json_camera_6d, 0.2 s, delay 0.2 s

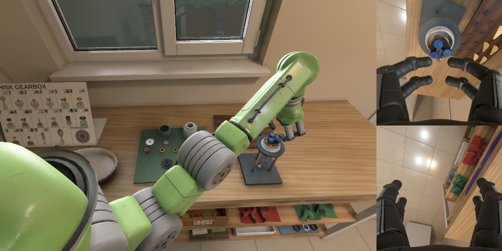R 582 282 446, 0 70 72, -38 -66 65, 126, tips 18 -74 147, 18 74 147, -18 74 147, -18 -74 147. L 322 20 621, 25 61 75, -31 -68 66, 23, tips 18 20 131, 18 -19 131, -18 -19 131, -18 19 130. Base. Head 28 46. Camera 703, 0 -70 -72
{"right": {"position": [0.582, 0.282, 0.446], "rotation": [-0.926, 0.272, -0.261, -0.377, -0.665, 0.645], "gripper": 0.126, "thumb": [0.018, -0.074, 0.147], "index": [0.018, 0.074, 0.147], "middle": [-0.018, 0.074, 0.147], "ring": [-0.018, -0.074, 0.147]}, "left": {"position": [0.322, 0.020, 0.621], "rotation": [-0.917, 0.398, -0.023, -0.312, -0.682, 0.661], "gripper": 0.023, "thumb": [0.018, 0.020, 0.131], "index": [0.018, -0.019, 0.131], "middle": [-0.018, -0.019, 0.131], "ring": [-0.018, 0.019, 0.130]}, "base": [0.000, 0.000, 0.000], "head": [0.489, 0.799]}

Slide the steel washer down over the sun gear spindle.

{"right": {"position": [0.582, 0.282, 0.446], "rotation": [-0.926, 0.272, -0.261, -0.377, -0.664, 0.646], "gripper": 0.126, "thumb": [0.018, -0.074, 0.147], "index": [0.018, 0.074, 0.147], "middle": [-0.018, 0.074, 0.147], "ring": [-0.018, -0.074, 0.147]}, "left": {"position": [0.255, 0.006, 0.619], "rotation": [-0.900, 0.424, -0.097, -0.382, -0.665, 0.642], "gripper": 0.036, "thumb": [0.018, 0.026, 0.131], "index": [0.018, -0.026, 0.131], "middle": [-0.018, -0.026, 0.130], "ring": [-0.018, 0.026, 0.130]}, "base": [0.000, 0.000, 0.000], "head": [0.489, 0.799]}
